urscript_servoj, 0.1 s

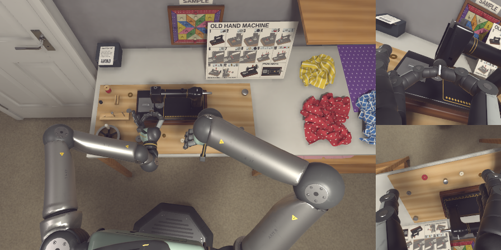R joints 139 26 -119 113 -69 37 82, 469 -126 284, 0 0 -100, 0 100 0, 126, tips 0 -75 145, 23 74 147, 0 74 147, -23 74 147. L joints 89 27 -122 116 -35 -101 -96, 619 126 155, 98 15 -9, 17 -94 30, 0, tips 0 11 128, 23 -78 145, 0 -6 130, -23 -77 145. Torso joints 697. Base. Camera 205 -100 1199, 34 5 -94, 12 -99 -1
servoj([2.4185, 0.4607, -2.0851, 1.9687, -1.1959, 0.6480, 1.4345]) # right
rq_move(0) # right
set_thumb([0.000, -0.075, 0.145]) # right
set_index([0.023, 0.074, 0.147]) # right
set_middle([0.000, 0.074, 0.147]) # right
set_ring([-0.023, 0.074, 0.147]) # right
servoj([1.5476, 0.4652, -2.1373, 2.0326, -0.6193, -1.7698, -1.6830]) # left
rq_move(255) # left
set_thumb([0.000, 0.011, 0.128]) # left
set_index([0.023, -0.078, 0.145]) # left
set_middle([0.000, -0.006, 0.130]) # left
set_ring([-0.023, -0.077, 0.145]) # left
set_torso([0.697])
set_base([0.000, 0.000, 0.0000])

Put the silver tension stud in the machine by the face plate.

servoj([1.5060, 0.3716, -2.1472, 1.9391, -0.6690, -1.8401, -1.8330]) # left
set_thumb([0.000, 0.006, 0.125]) # left
set_middle([0.000, 0.002, 0.125]) # left
set_base([0.000, 0.000, -0.0002])
